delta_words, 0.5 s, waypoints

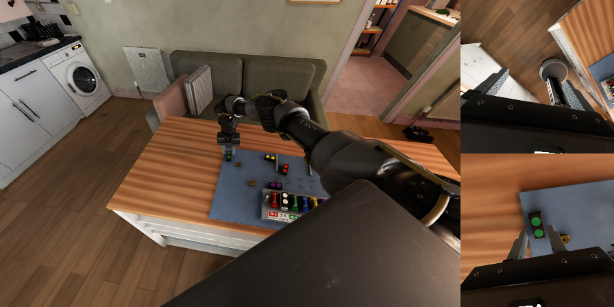R -8 681 589, 0 100 0, 100 0 -6, 40. L -577 171 79, 0 100 0, 88 0 48, 110. Base. Head -29 50. Camera 739, 0 76 65, 100 0 0

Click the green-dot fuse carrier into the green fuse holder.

R down 29 away 1 tipaway 0 L right 0 B500500500
